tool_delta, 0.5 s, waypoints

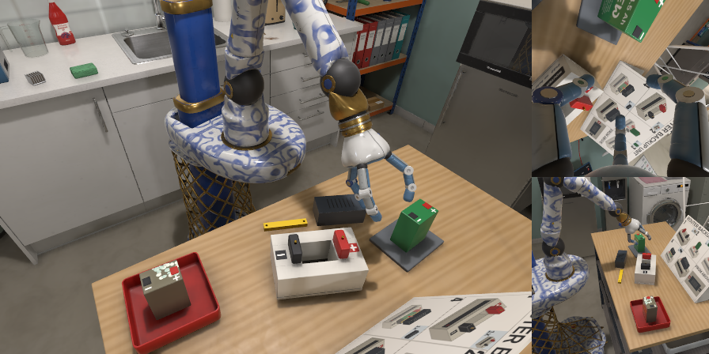R 226 451 437, 35 78 -52, 42 -62 -66, 83, tips 0 -50 147, 43 25 146, -43 25 147. Camera 623, 0 66 75, 100 0 0

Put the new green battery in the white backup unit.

R614520528509514501501t500500500i500500500m500500500
